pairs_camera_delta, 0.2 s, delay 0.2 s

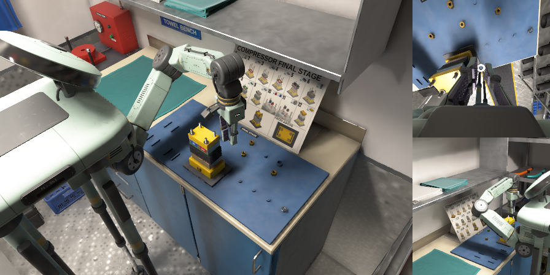R 78 -1 985, 10 71 70, 46 59 -67, 16. Base. Camera 912, -9 -71 -70

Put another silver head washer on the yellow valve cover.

position x=-45 y=-45 z=+19 rotation rx=-0.1 ry=-2.7 rz=-2.0 grip=-7 | base forward=+0 left=+0 turn_left=+0.0
